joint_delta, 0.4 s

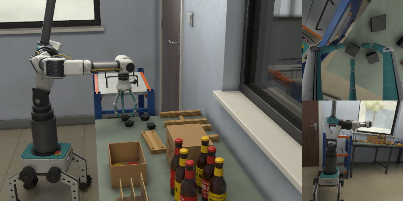R joints 127 65 -115 95 -81 85 -80, 576 -350 797, 0 0 -100, 29 -96 0, 61, tips 0 -37 199, 32 19 199, -32 18 199. Torso joints 171. Base. Camera 810 -2407 1620, -4 94 -34, 100 4 -1

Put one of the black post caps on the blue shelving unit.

R486503498504492485502501t500500500i500500500m500500500 B500500500
